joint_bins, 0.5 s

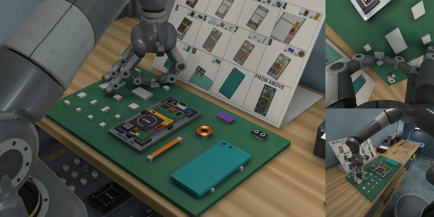R joints -13 59 34 73 -51 67 -116, 619 367 18, -2 1 -100, -85 52 3, 17, tips 0 -22 158, 30 117 163, 0 18 160, -30 119 162. Torso joints 776. Base. Camera -72 -533 692, 52 65 -55, 77 -63 -2

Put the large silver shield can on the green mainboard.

137 106 126 152 140 121 169 23 128 128 128 128 128 128 128 128 128 128 128 128 128 128 128 128
